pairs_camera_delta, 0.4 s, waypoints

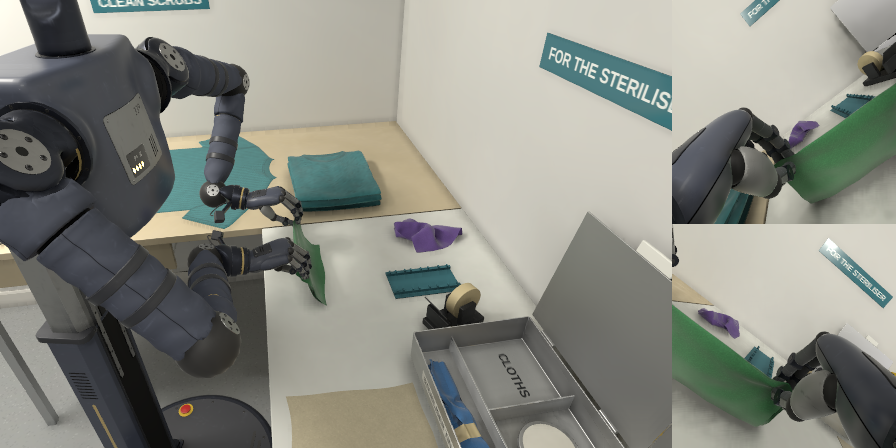R -79 103 1034, 62 53 58, 72 -67 -16, 0, tips 16 39 124, 21 53 126, 4 52 125, -13 47 122, -27 50 110. L -112 -7 1198, 65 62 44, -76 55 35, 1, tips 15 -41 122, 21 -56 124, 4 -57 124, -13 -53 122, -28 -55 109. Base. Camera 1611, -1 -83 -56

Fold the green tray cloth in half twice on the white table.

R: position x=+0 y=-32 z=-21 rotation rx=-0.1 ry=-0.1 rz=+0.1 thumb thumb_x=+1 thumb_y=+6 thumb_z=-2 index index_x=+0 index_y=-4 index_z=-2 middle middle_x=+0 middle_y=-2 middle_z=-1 ring ring_x=+0 ring_y=+0 ring_z=+0 little little_x=+0 little_y=+1 little_z=+0 | L: position x=-1 y=-31 z=-20 rotation rx=+0.0 ry=-0.2 rz=+0.3 grip=-1 thumb thumb_x=+0 thumb_y=-2 thumb_z=-1 index index_x=+0 index_y=+1 index_z=+0 middle middle_x=+0 middle_y=+0 middle_z=+0 ring ring_x=+0 ring_y=+0 ring_z=+0 little little_x=+0 little_y=+0 little_z=+0 | base forward=+0 left=+0 turn_left=+0.0
